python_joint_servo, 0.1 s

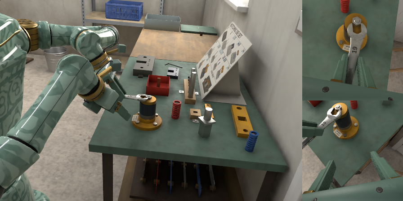R joints 88 25 -59 111 -138 94 -13, 545 15 131, 30 57 -77, 89 -47 0, 74. L joints 102 39 -76 131 109 -133 -39, 521 156 114, 54 10 -83, 16 -99 -1, 20. Torso joints 171. Base. Camera 743 -623 535, -13 87 -48, 98 19 7
right.servo_j([1.537, 0.440, -1.028, 1.945, -2.410, 1.639, -0.219])
right.gripper.move(0.074)
left.servo_j([1.780, 0.689, -1.321, 2.278, 1.904, -2.324, -0.678])
left.gripper.move(0.020)
torso.move(0.171)
base.move(0.000, 0.000, 0.000)

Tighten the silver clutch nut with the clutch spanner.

right.servo_j([1.534, 0.439, -1.030, 1.945, -2.412, 1.637, -0.218])
left.servo_j([1.722, 0.718, -1.263, 2.297, 1.889, -2.332, -0.737])
left.gripper.move(0.000)
torso.move(0.172)
